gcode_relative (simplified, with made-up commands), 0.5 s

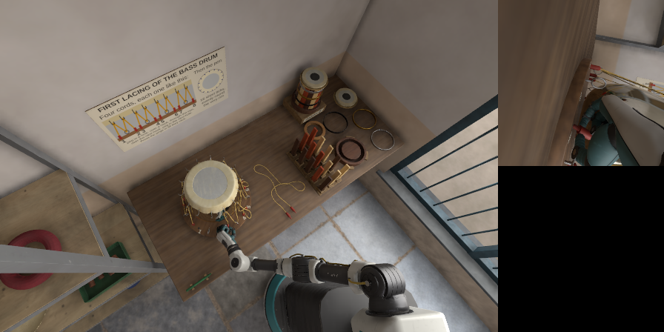R 486 -474 35, -26 -84 -47, 94 -34 8, 3, tips 17 34 106, 19 58 108, 6 45 64, -10 43 57, -22 41 52. Base. Camera 437 -241 1405, -6 -38 -92, -100 7 3

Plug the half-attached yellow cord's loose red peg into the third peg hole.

G91 G1 X0.1 Y0.0 Z-0.4 A0.0 B0.0 C0.0 S0.0
